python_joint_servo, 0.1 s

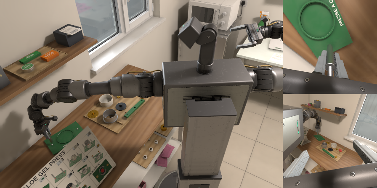R joints 48 67 -7 126 -46 49 -107, 374 -234 556, -4 99 -15, 92 10 38, 110. L joints 62 91 -125 41 -39 43 150, 105 884 104, 0 0 -100, -100 -1 0, 17. Torso joints 848. Base. Camera -723 218 1156, 74 6 -66, 2 -100 -7
right.servo_j([0.842, 1.163, -0.126, 2.199, -0.807, 0.861, -1.867])
right.gripper.move(0.110)
left.servo_j([1.090, 1.597, -2.173, 0.710, -0.688, 0.746, 2.625])
left.gripper.move(0.017)
torso.move(0.848)
base.move(0.000, 0.000, 0.000)

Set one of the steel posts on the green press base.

right.servo_j([0.840, 1.163, -0.126, 2.198, -0.807, 0.862, -1.869])
left.servo_j([1.053, 1.586, -2.243, 0.718, -0.548, 0.775, 2.772])
left.gripper.move(0.000)
